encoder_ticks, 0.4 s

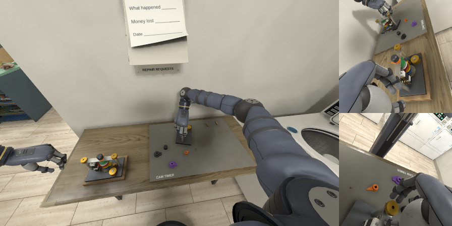R joints 79 40 -91 65 117 -99 -122, 521 -264 985, 0 0 -100, -84 55 0, 34, tips 15 23 124, 24 71 125, 6 71 125, -10 40 66, -21 39 59. L joints 76 74 -83 94 123 -65 -68, 483 330 1044, 1 -7 -100, -20 98 -7, 18, tips 15 -30 124, 24 -63 126, 6 -63 125, -10 -40 66, -21 -39 60. Torso joints 788. Base. Camera 130 -28 1508, 71 -27 -65, -35 -94 0
2952,2502,1011,2782,3383,919,657,34,15,23,124,24,71,125,6,71,125,-10,40,66,-21,39,59,2913,2887,1109,3120,3452,1303,1272,18,15,-30,124,24,-63,126,6,-63,125,-10,-40,66,-21,-39,60,788,0,0,2048

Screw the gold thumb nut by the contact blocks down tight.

2952,2500,1010,2780,3382,918,657,31,15,25,124,24,69,125,6,69,125,-10,40,66,-21,38,59,2913,2887,1109,3120,3452,1303,1272,18,15,-30,125,24,-64,126,6,-64,125,-10,-40,66,-21,-39,60,788,0,0,2048
